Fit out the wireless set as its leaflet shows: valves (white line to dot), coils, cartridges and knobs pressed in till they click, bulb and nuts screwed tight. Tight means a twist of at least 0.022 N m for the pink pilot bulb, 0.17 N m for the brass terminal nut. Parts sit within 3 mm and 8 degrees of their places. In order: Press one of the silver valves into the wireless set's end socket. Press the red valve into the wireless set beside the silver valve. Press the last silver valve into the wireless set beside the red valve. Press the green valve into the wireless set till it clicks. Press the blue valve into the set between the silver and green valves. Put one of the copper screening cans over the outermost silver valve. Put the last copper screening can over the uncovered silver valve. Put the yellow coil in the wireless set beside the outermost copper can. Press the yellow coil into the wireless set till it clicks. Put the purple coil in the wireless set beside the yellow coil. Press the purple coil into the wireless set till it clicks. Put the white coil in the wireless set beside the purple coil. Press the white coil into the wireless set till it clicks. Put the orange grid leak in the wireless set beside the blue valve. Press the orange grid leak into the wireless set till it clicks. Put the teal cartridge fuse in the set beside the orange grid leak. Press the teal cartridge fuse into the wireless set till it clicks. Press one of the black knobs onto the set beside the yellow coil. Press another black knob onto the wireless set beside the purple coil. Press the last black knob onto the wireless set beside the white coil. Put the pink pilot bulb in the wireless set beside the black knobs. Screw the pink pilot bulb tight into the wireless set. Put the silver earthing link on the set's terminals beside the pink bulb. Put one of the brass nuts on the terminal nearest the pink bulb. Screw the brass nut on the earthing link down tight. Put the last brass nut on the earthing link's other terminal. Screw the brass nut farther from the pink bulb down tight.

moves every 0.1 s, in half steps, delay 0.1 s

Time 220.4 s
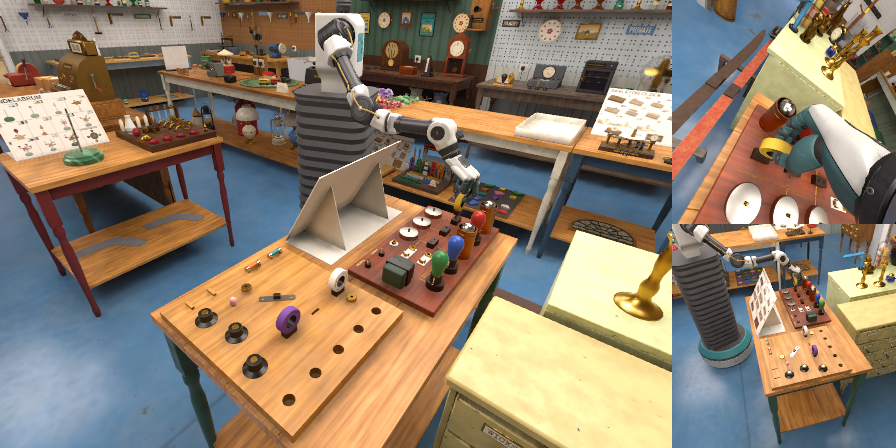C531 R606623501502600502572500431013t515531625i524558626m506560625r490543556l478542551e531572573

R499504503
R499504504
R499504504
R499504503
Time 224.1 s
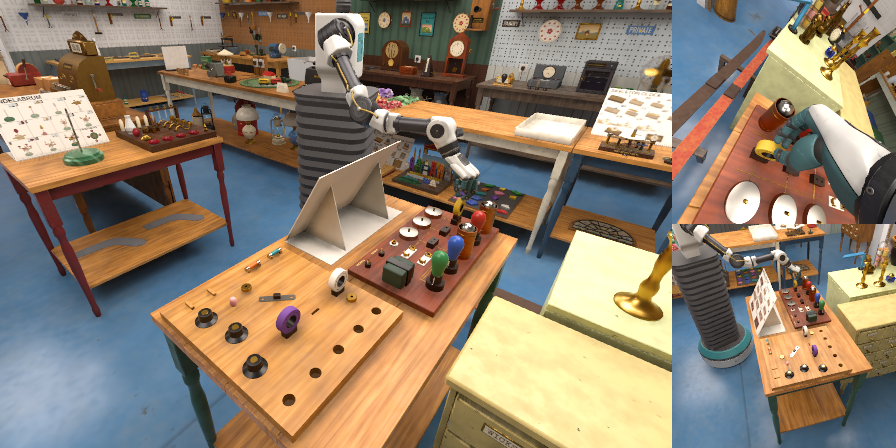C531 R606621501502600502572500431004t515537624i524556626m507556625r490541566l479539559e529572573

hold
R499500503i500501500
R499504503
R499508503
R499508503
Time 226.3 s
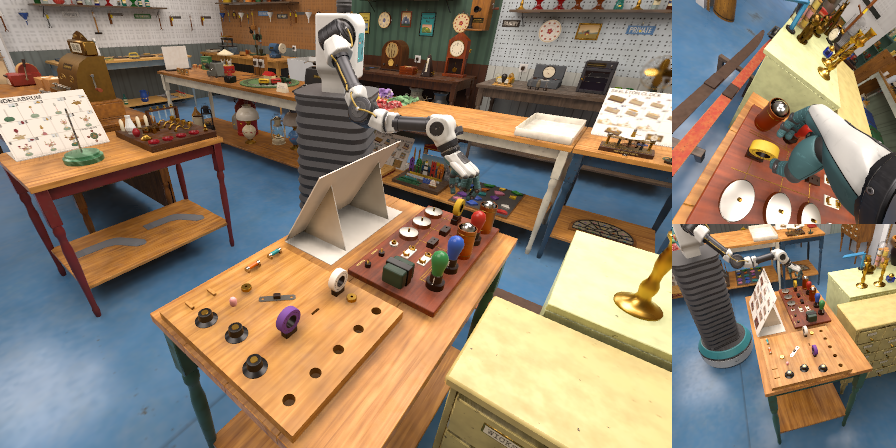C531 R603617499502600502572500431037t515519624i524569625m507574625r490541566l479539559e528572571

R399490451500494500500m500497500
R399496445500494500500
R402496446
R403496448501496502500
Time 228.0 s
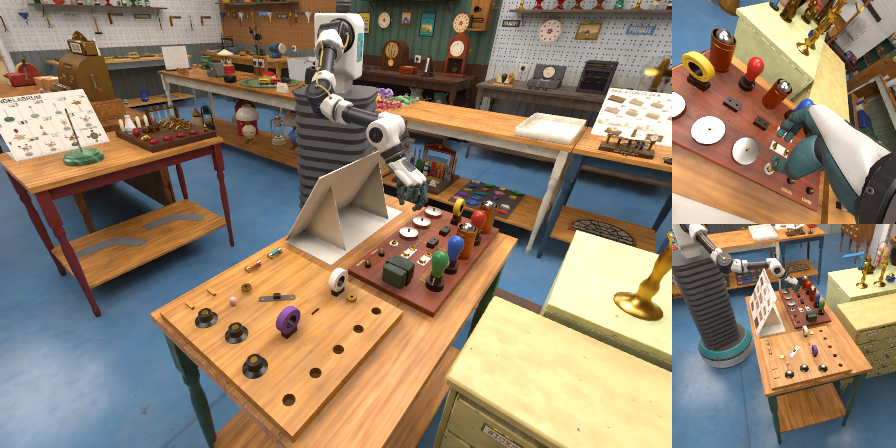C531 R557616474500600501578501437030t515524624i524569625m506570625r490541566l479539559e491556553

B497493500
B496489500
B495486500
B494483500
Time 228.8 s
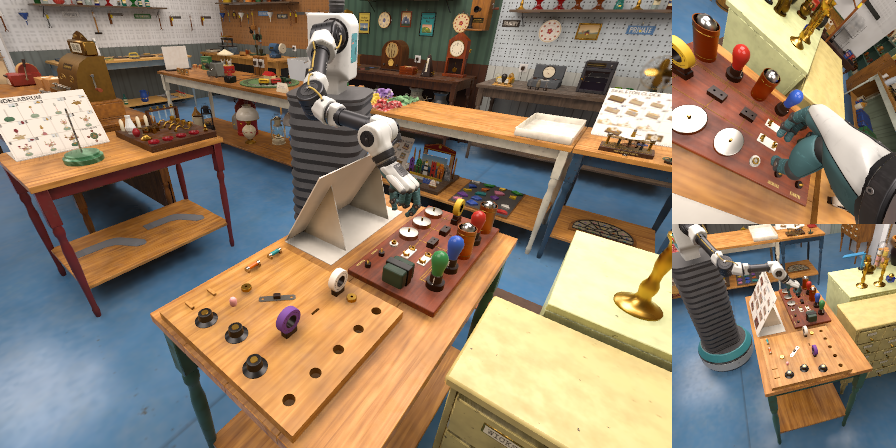C531 R549616464500600501578501437030t515524624i524569625m506570625r490541566l479539559e483556543

B488471499
B488469499
B488466500
B487465500
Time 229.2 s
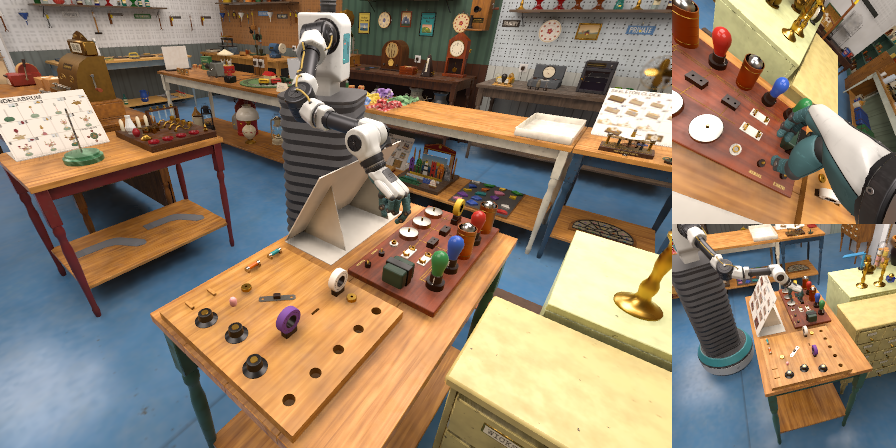C531 R540616454500600501578501437030t515524624i524569625m506570625r490541566l479539559e474556533

B486464500
B486463500
B486462500
R499494504 B485461499
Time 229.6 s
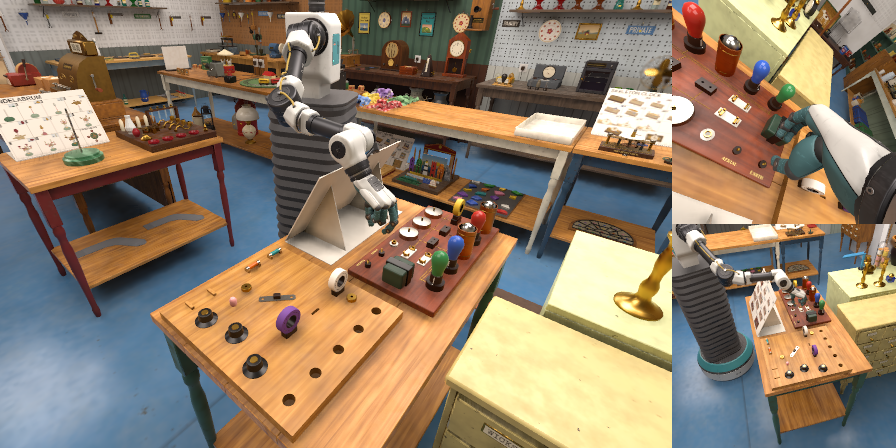C531 R529616441500600501578501437030t515524624i524569625m506570625r490541566l479539559e463556520

B485460499
B485461500
B485460500
B485461500
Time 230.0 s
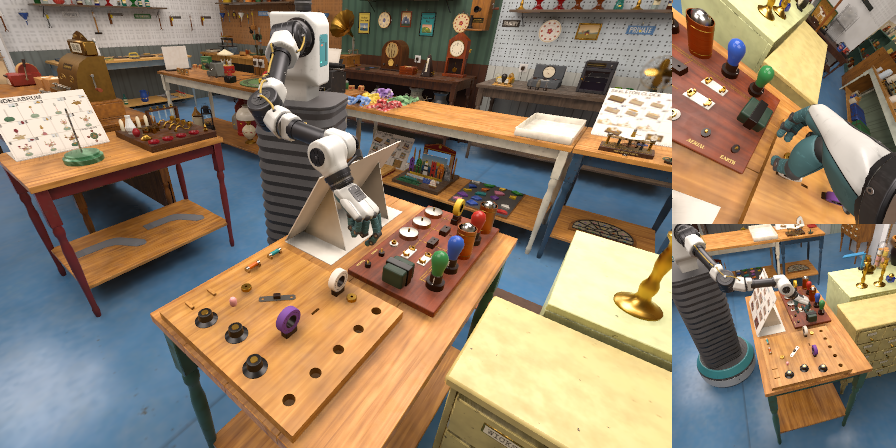C531 R517616426500600501578501437030t515524624i524569625m506570625r490541566l479539559e451556505

B485461500
B485462500
B486463499
B487465499
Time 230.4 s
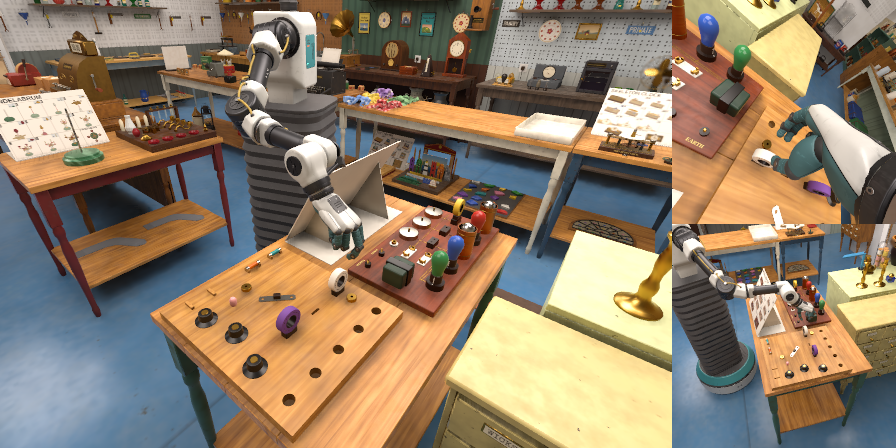C531 R505615412500600501578501437030t515524624i524569625m506570625r490541566l479539559e439556491

B487465500
B488467500
B488469500
B489472500
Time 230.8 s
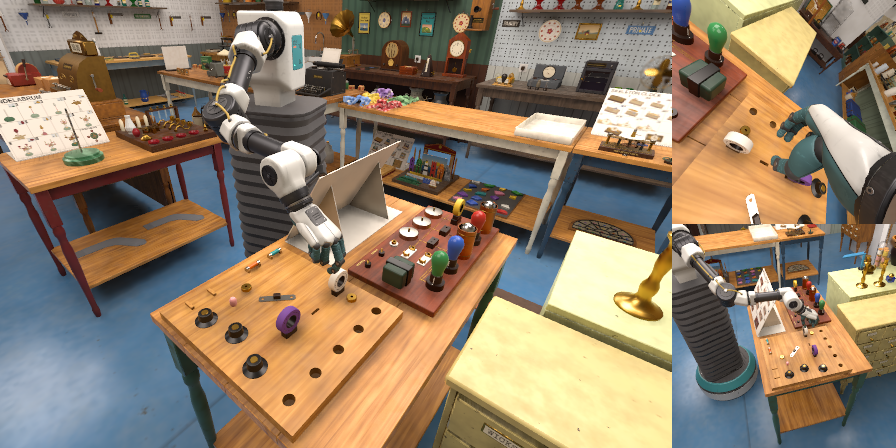C531 R495615400500600501578501437030t515524624i524569625m506570625r490541566l479539559e429556479

B490473500
B491476500
B492479500
B493481500
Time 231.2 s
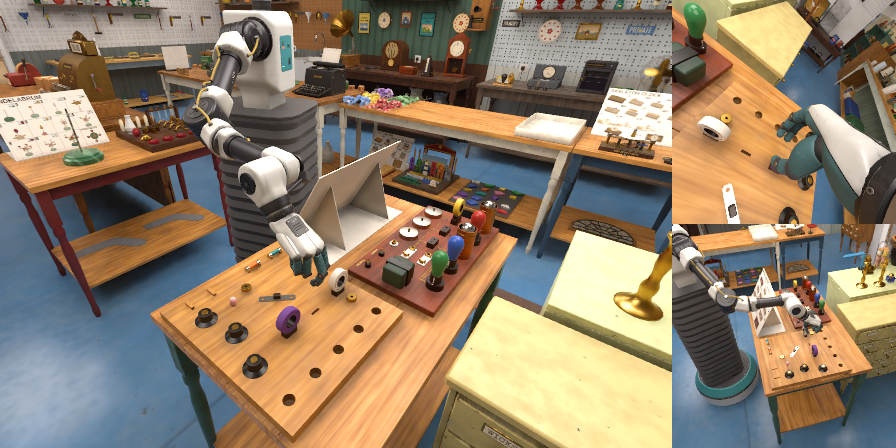C531 R486616390500600501578501437030t515524624i524569625m506570625r490541566l479539559e420556469

B494484500
B495488500
B496490500
B497493500
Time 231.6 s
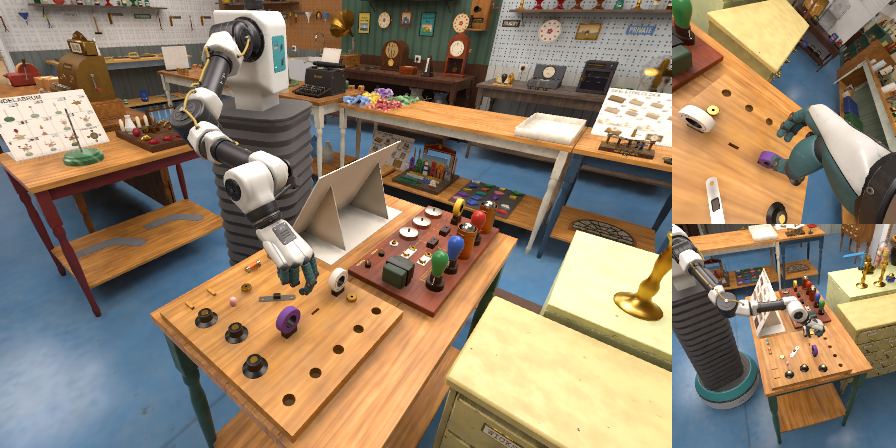C531 R482616384500600501578501437030t515524624i524569625m506570625r490541566l479539559e415556463

B499496500
hold
hold
hold
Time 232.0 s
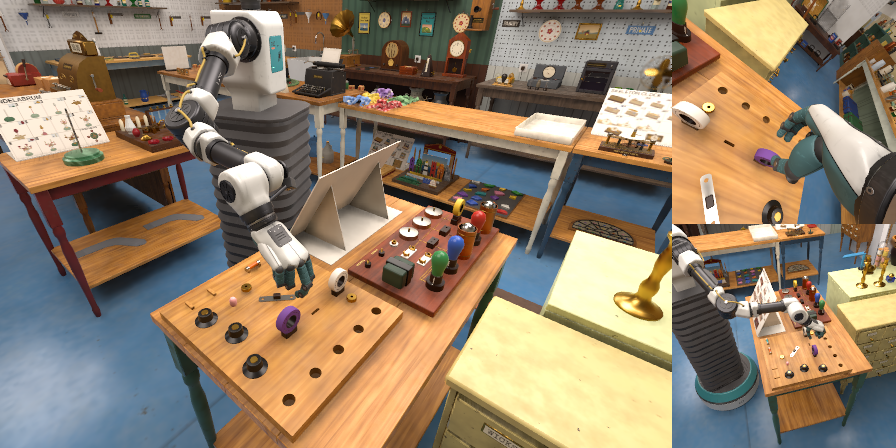C531 R480615382500600501578501437030t515524624i524569625m506570625r490541566l479539559e414556462

hold
hold
R492506496t500496500i500504500m500504500
R487512492
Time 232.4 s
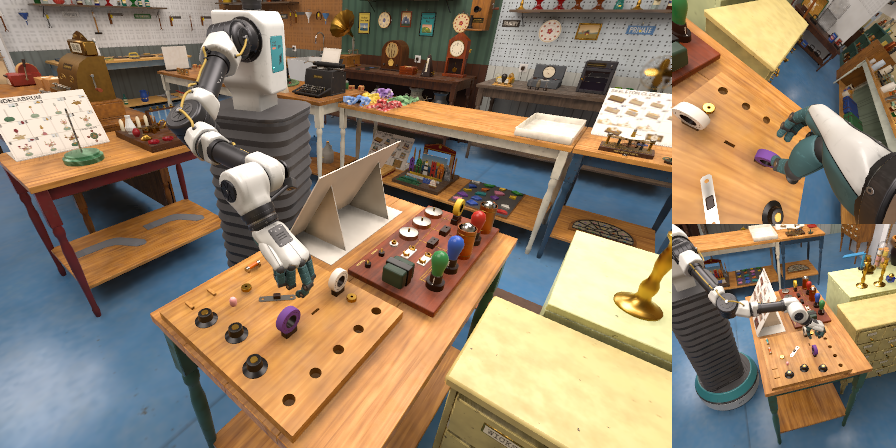C531 R480615382500600501578501437030t515524624i524569625m506570625r490541566l479539559e414556462

R486514490497500499500t500497500
R489510493
R493506498
hold
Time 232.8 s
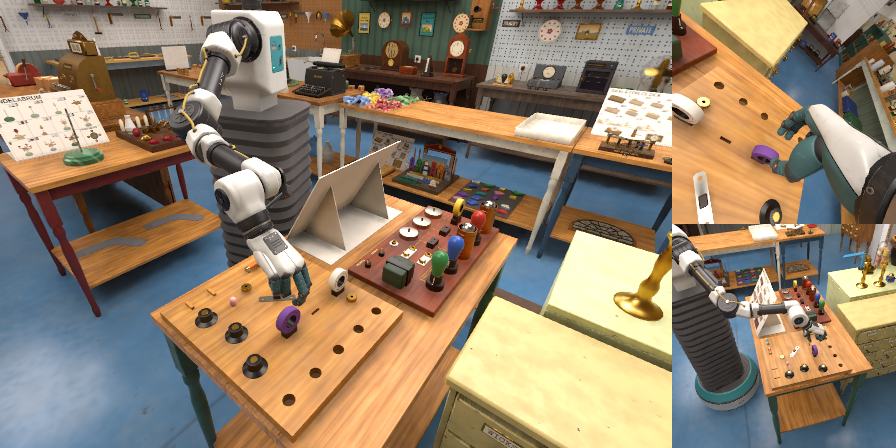C531 R478619380500600500578500437038t515520624i524573625m507573625r490541566l479539559e416557462

hold
hold
hold
R499514503
R498534501
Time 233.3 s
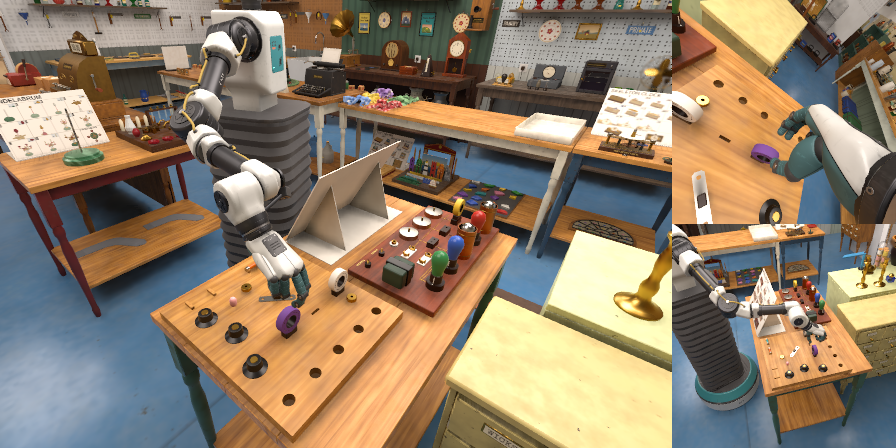C531 R478619380500600500578500437038t515520624i524573625m507573625r490541566l479539559e416557462

R499544503
R499540503
R499534503
R499524503
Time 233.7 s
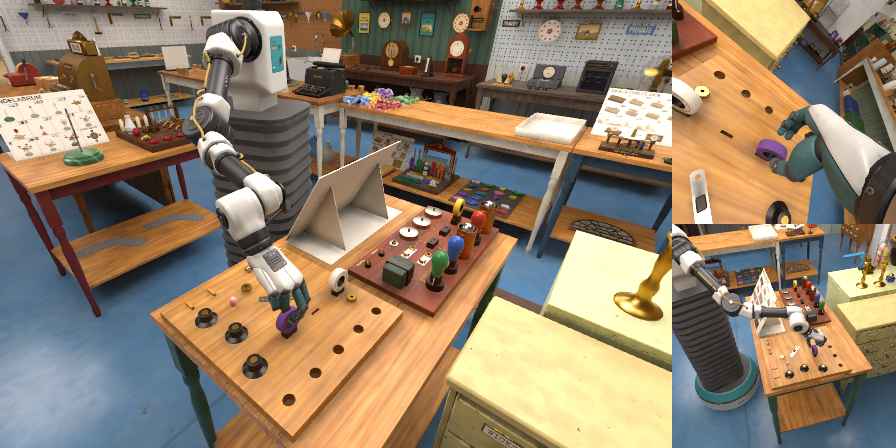C531 R477628379500600500578500437038t515520624i524573625m507573625r490541566l479539559e422560464

R499512504
hold
R498496507
hold
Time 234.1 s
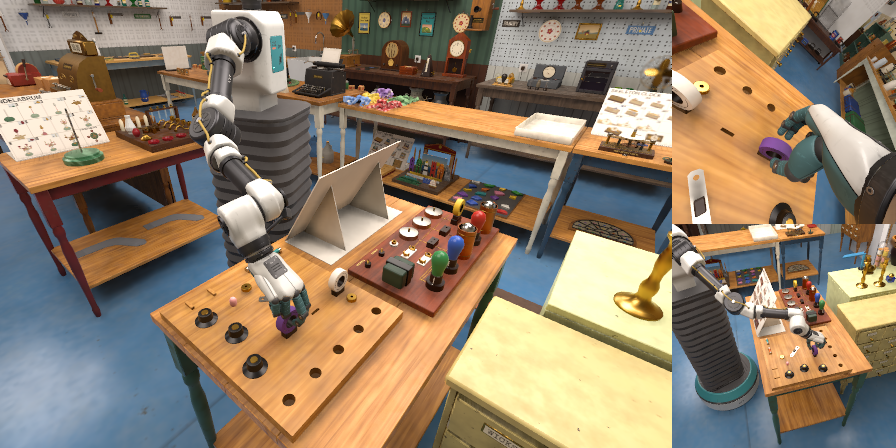C531 R477631379500600500578500437038t515520624i524573625m507573625r490541566l479539559e426561464

hold
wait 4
R500494506
hold
hold
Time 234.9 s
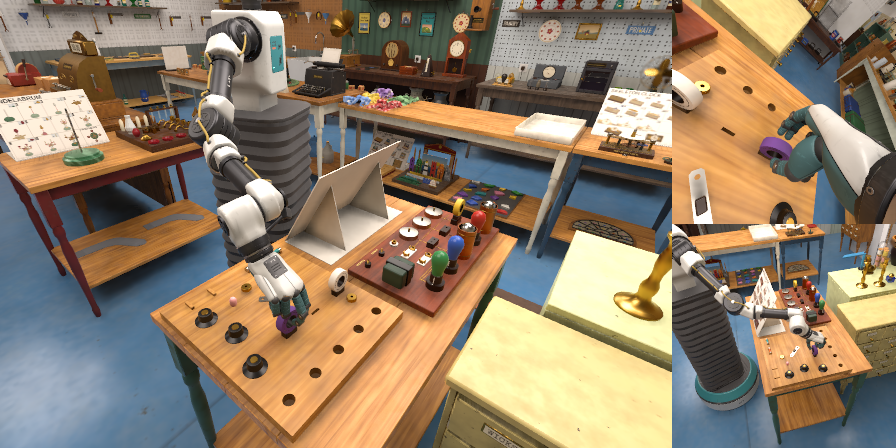C531 R477631379500600500578500437038t515520624i524573625m507573625r490541566l479539559e425561464

hold
Rt500505500i500496500m500495500
hold
Rt500505500i500495500m500495500
Rt500504500i500496500m500495500
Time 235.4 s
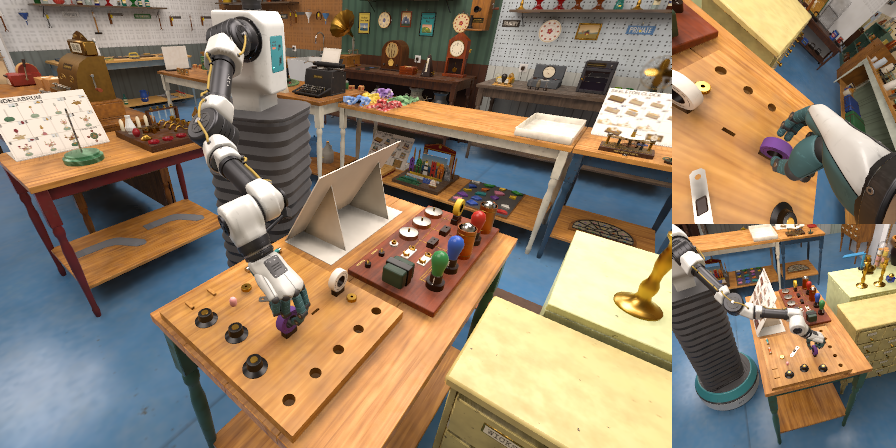C531 R477631379500600500578500437031t515524624i524570625m507570625r490541566l479539559e425561464

Rt500503500i500496500m500495500
Rt500503500i500496500m500495500
Rt500504500i500495500m500495500
Ri500495500m500495500
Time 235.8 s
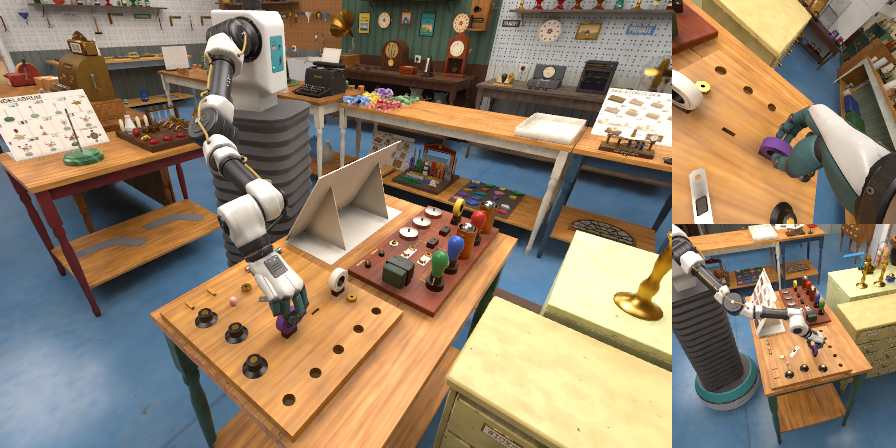C531 R477631379500600500578500437021t515528624i524565625m506564625r490541566l479539559e425561464

Rt500504500i500495500m500494500
Rt500499500i500495500m500499500
Rt500503499i500499500m500498499
Rt501510497i499498498m499496497r500500499l500500499
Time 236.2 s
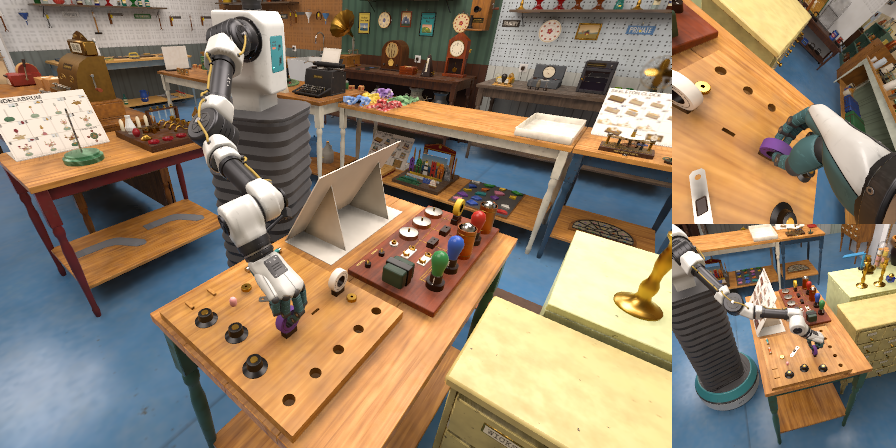C531 R477631379500600500578500437016t515529625i524559626m507559626r490541566l479539559e425561464

Rt501516496i499495498m499493497r500500497l500500497
Rt501517495i499493498m499493497
R499494504i499493498r500500497l501500497
Ri498492497m500492496r500500497
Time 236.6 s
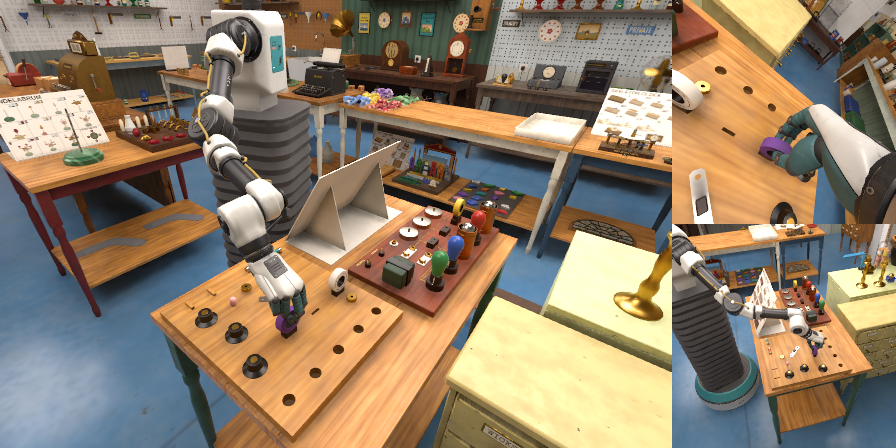C531 R477631379500600500578500437013t516531624i524560625m506559625r490541563l479540557e425561464

R499480504l500501498
R499456504t501515496m500492497r500500497l500500498
R499430503
R499410504500502500500r500501497l500501498
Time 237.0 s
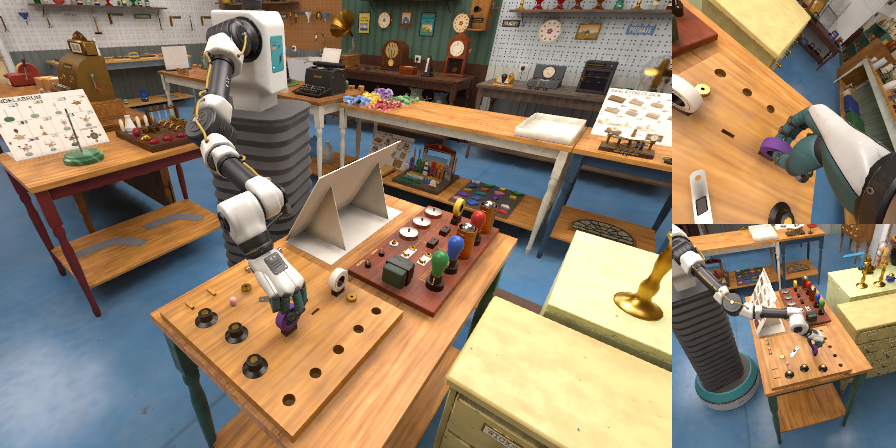C531 R478628379500600500577500437013t515531624i523559625m506559625r490540560l479540554e422561464

R504402505500506500500
R508406506500510500500
R516416503500518500500t501515495i499493498r500501498l500501499
R522426503500524500500
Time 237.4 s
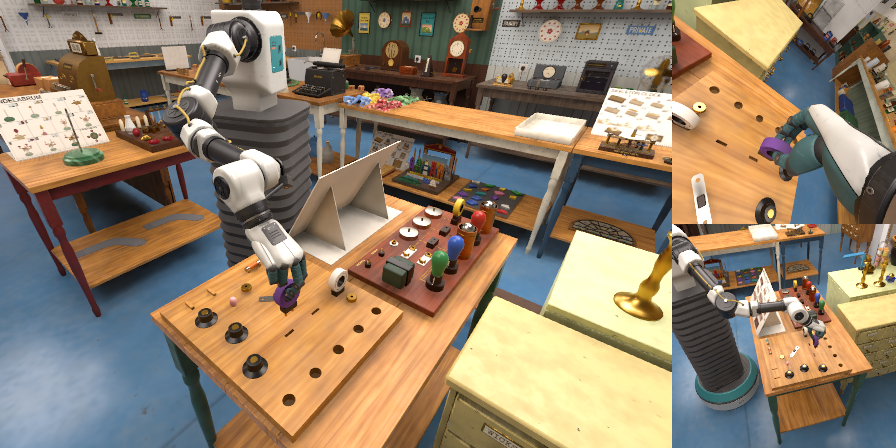C531 R478611380500600500575500434013t515531624i523559625m506559626r490541557l478541552e412553460

R522446503500522500500
R511472503500514500500
hold
R499496503
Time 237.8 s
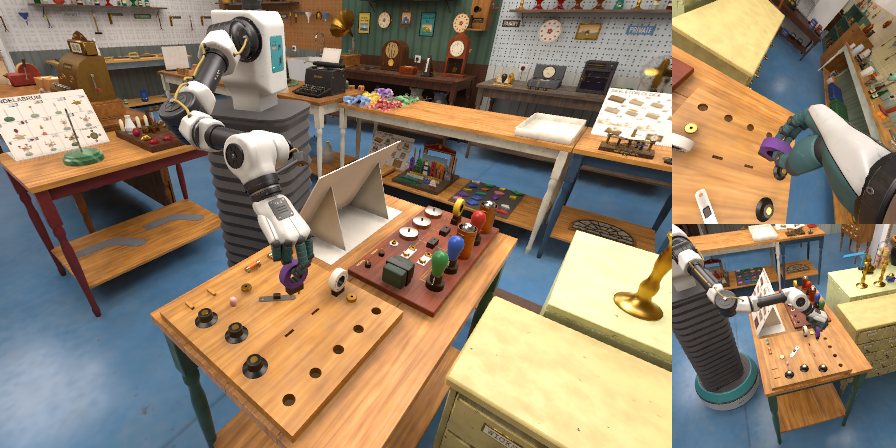C531 R482600380500600500565500424013t515531624i523560625m506559626r490542556l478542551e413551459

hold
hold
R499496504 B502504501
B505511503
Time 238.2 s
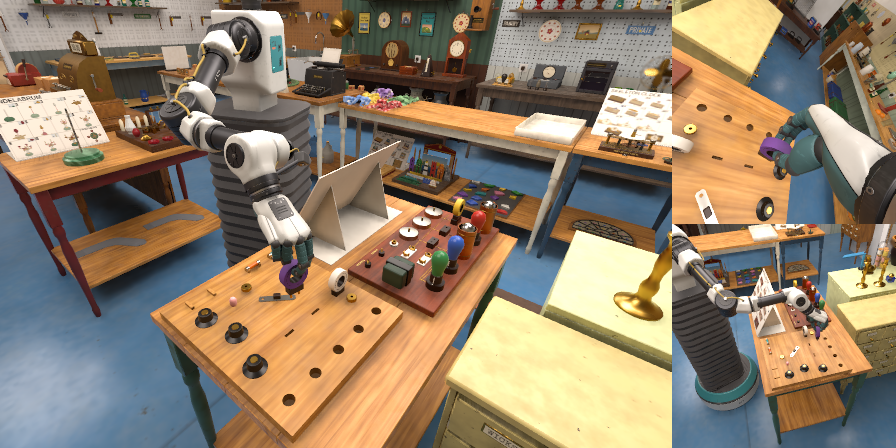C531 R482600379500600500565500424013t515531624i523560625m506559626r490542556l478542551e413551459

B508519504
B511526506
B515534508
B517540509
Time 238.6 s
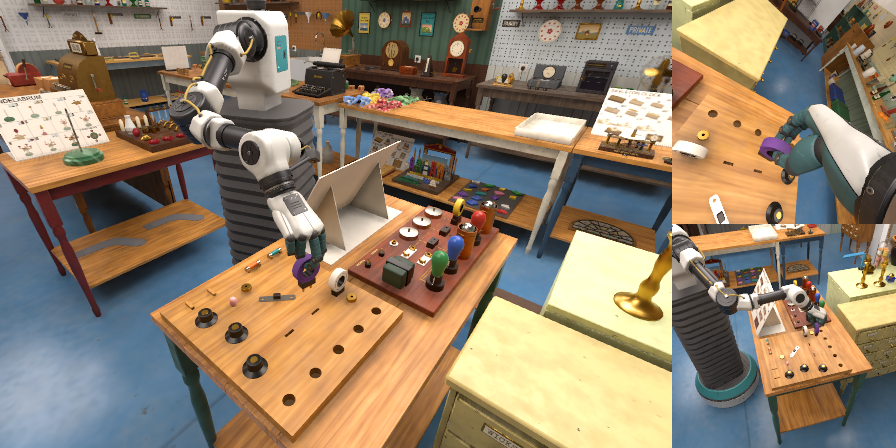C531 R490601386500600500566500425013t515531624i523560625m506559626r490542556l478542551e419551465

B520547510
B522552512
B524556513
B525559513
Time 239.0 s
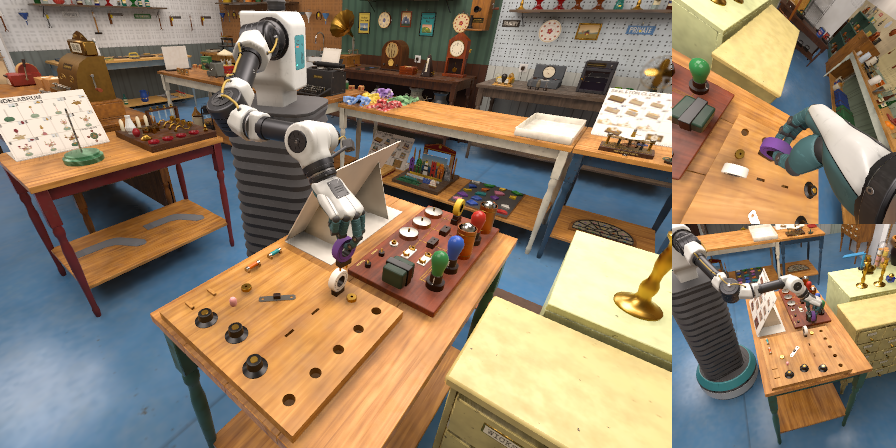C531 R510600404500600500568500427013t515531624i523560625m506559626r490542556l478542551e437551481

B527563514
B527564515
B527564515
B527564515
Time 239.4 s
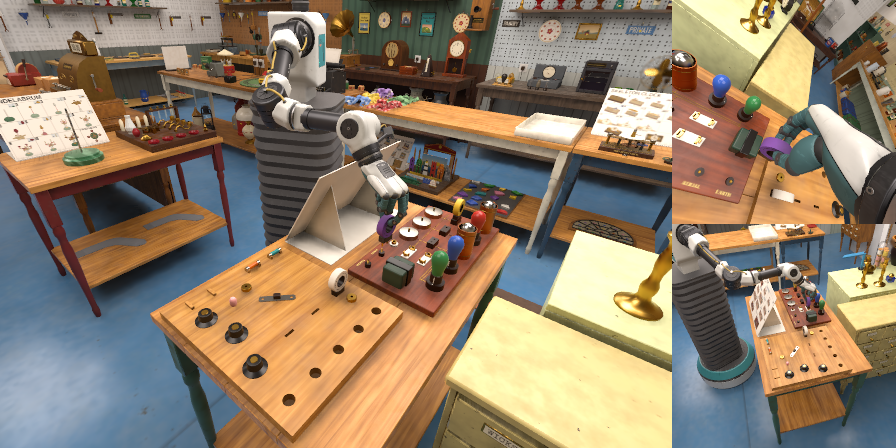C531 R537600429500600500571500430013t515531624i523560625m506559626r490542556l478542551e461551503

B526562514
B526561514
B524557513
B523554512
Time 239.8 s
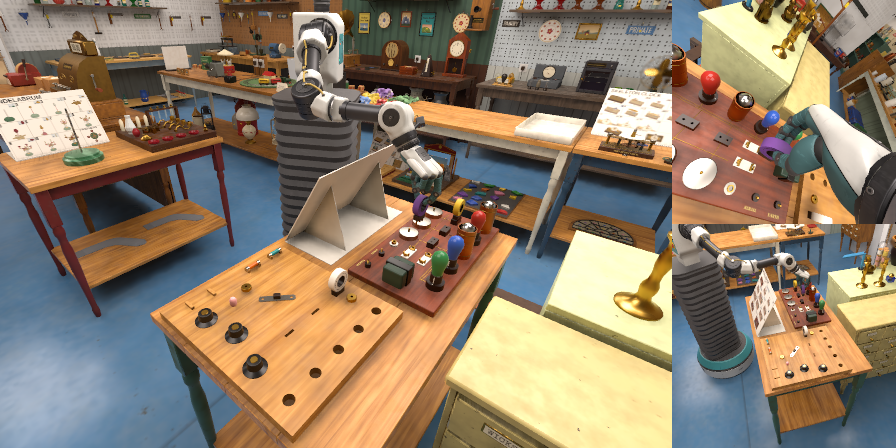C531 R563600456500600500574500433013t515531624i523560625m506559626r490542556l478542551e484551526

B520547511
B518541509
B516536508
B512528506
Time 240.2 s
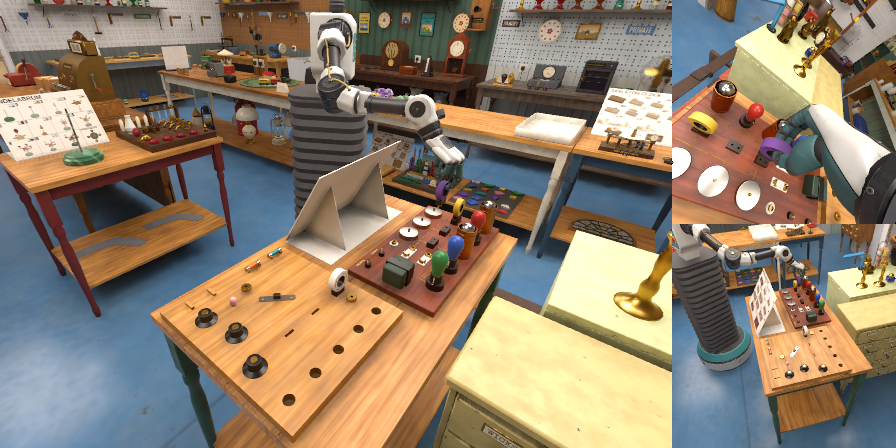C531 R583600478500600500577500436013t515531624i523560625m506559626r490542556l478542551e502551546

B509521505
Rt500514495r499501500 B506513503
B502506501
hold
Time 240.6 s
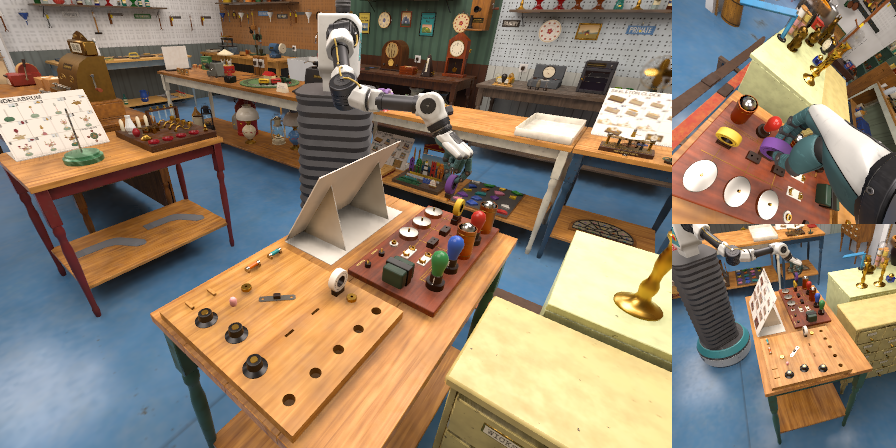C531 R592600489500600500577500437013t515531624i523560625m506559626r490542556l478542551e509551554

hold
hold
hold
hold
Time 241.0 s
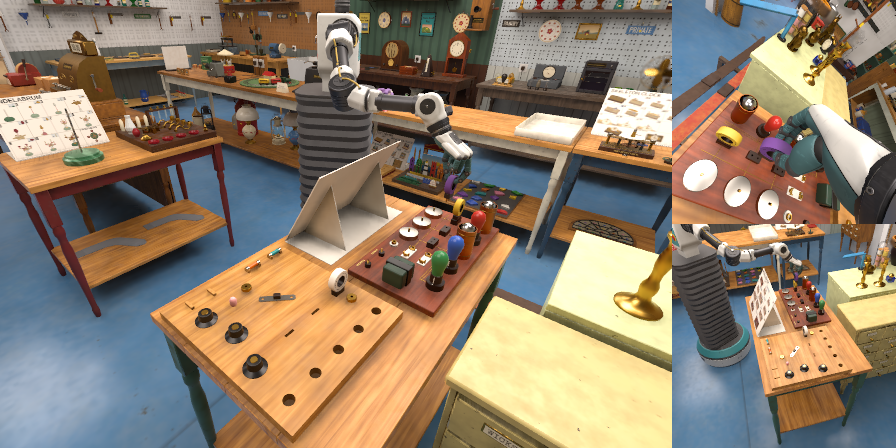C531 R591601488500600500577500437013t515531624i523559625m506559626r490543556l478542551e509551555

hold
hold
hold
R499528492500498500500
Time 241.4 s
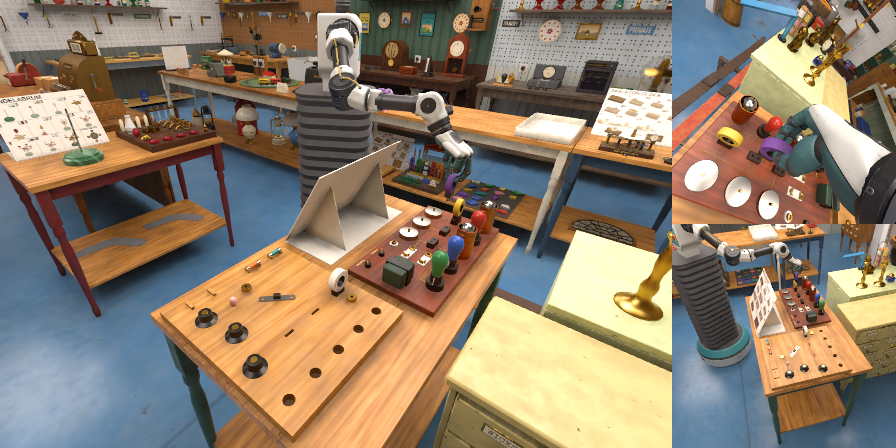C531 R592600489500600500577500437013t515531624i523559625m506559626r490543556l478542551e509551555

R503558484
R505576484500496500500
R506570485
R502558493500498500500
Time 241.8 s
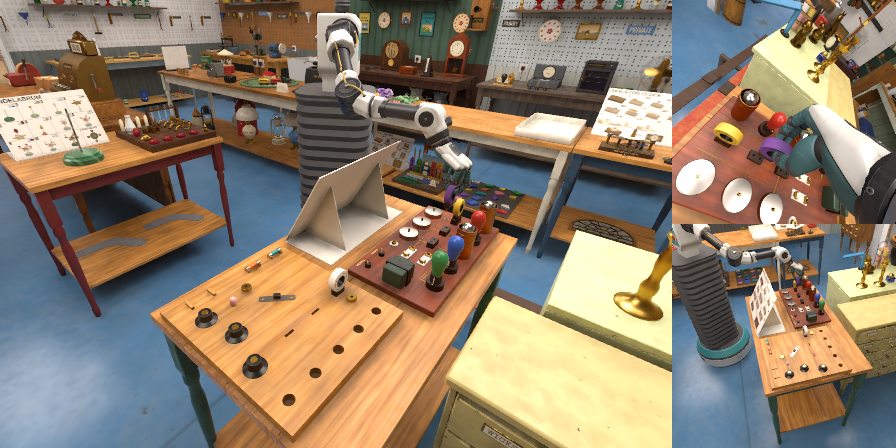C531 R592610486500600500578500438013t515531624i523559625m506559626r490543556l478542551e516557558

R500544500
R499520503
R497504503
hold
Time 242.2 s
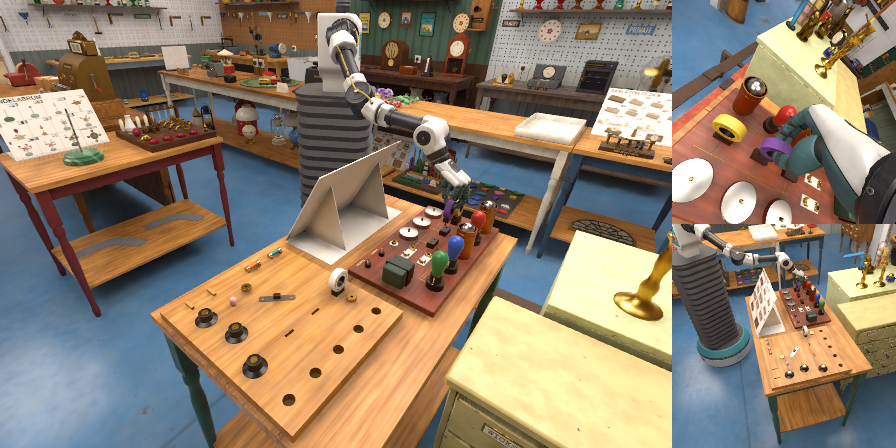C531 R593620484500600501579500439013t515531624i523559625m506559626r490543556l478542551e524559562

hold
hold
R499498504498500501500
R497502503496502499500
R497504503496504499500
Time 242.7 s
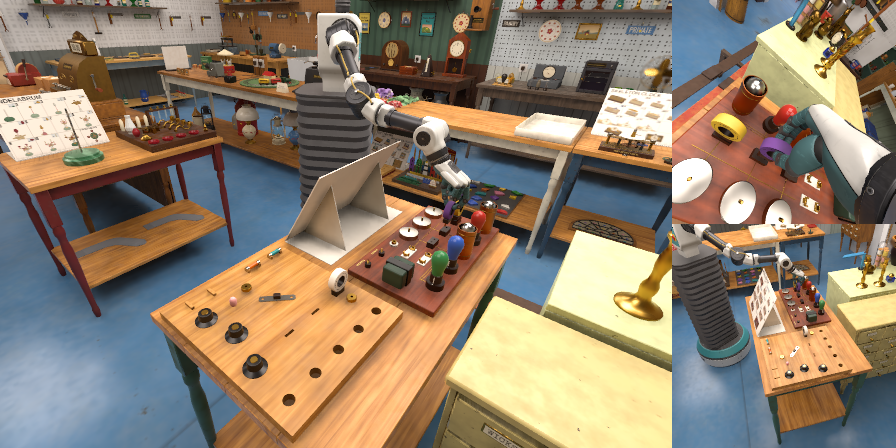C531 R593621484500600500579500439013t515531624i523559625m506559626r490543556l478542551e525559562

R495504504496504499500
R497504503496504499500
R497504503
R497506503
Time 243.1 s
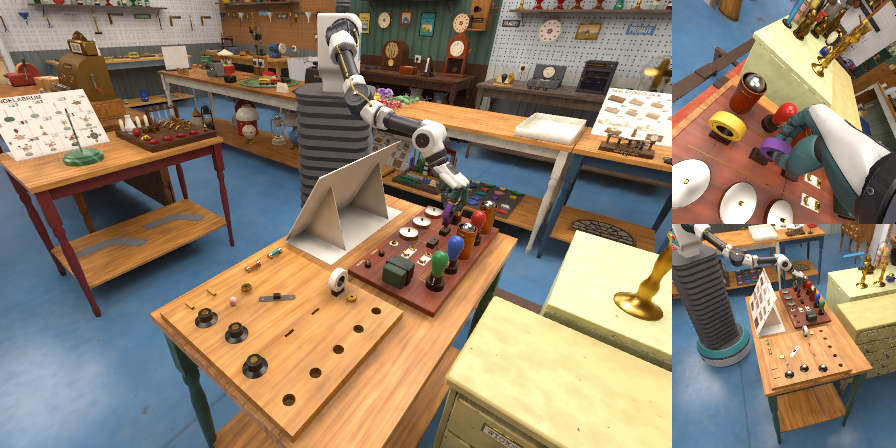C531 R592623484500600497577498437013t515531624i523559625m506559626r490543556l478542551e524561563

R499504503
R499504504
R499502504
R497504505
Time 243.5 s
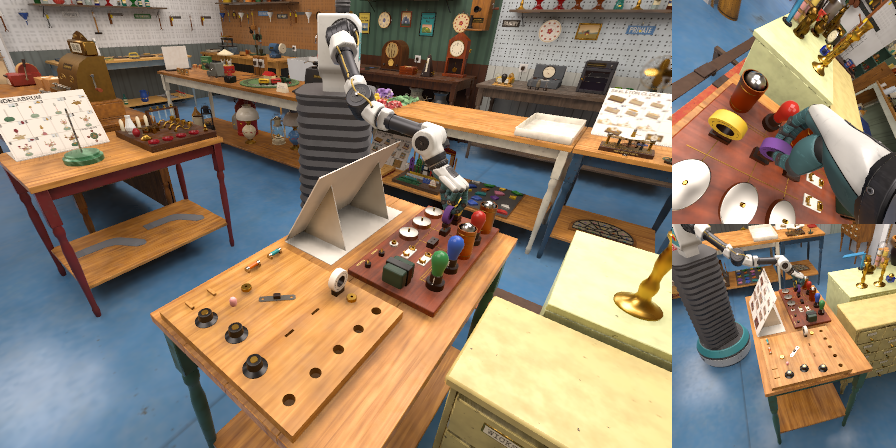C531 R592625483500600497577498436013t515531624i523559625m506559626r490543556l478542551e525562563

R497504505
R497504505
R497504503
R497502503
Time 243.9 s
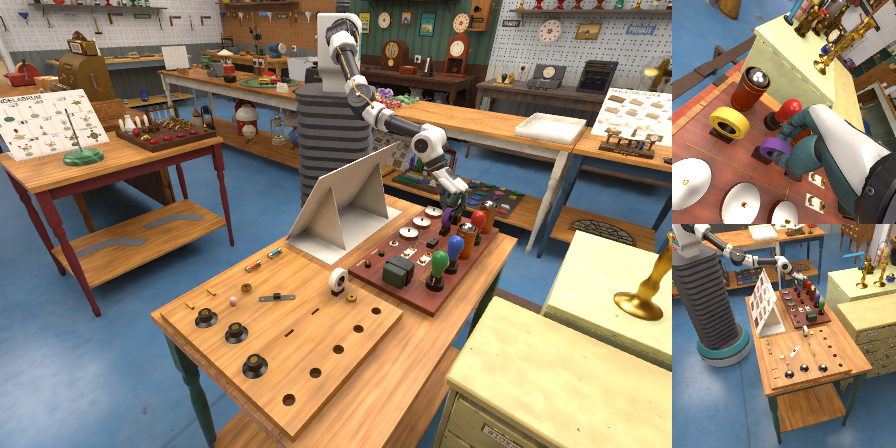C531 R592627483500600497577498437013t515531624i523559625m506559626r490543556l478542551e526562564

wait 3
Rt500507498i500496499m500496498
Rt500501500i500500501m500499500
Rt500498500i500502500m500502500
Rt500497500i500504500m500504500
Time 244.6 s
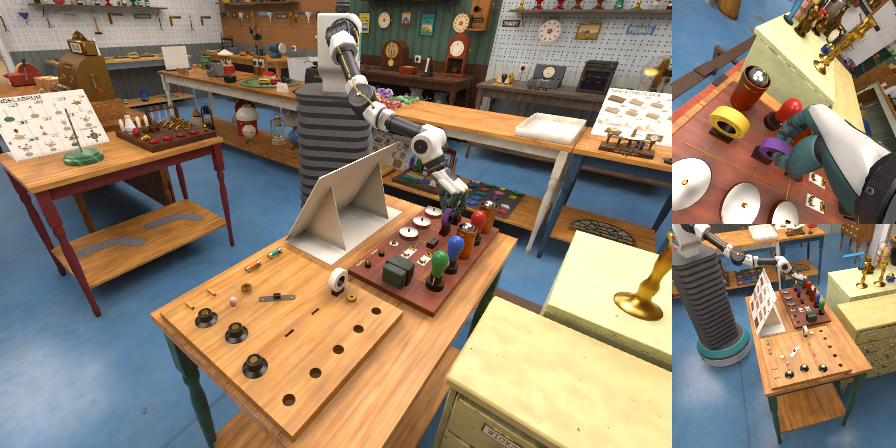C531 R592627483500600497577498436015t515530624i524560626m507560626r490543556l478542551e527562564

Rt500497500
Rt500498500i500503500m500503500
R499494504t500501500i500503500m500503500r500498504l500499501
Rr500499504l501497503
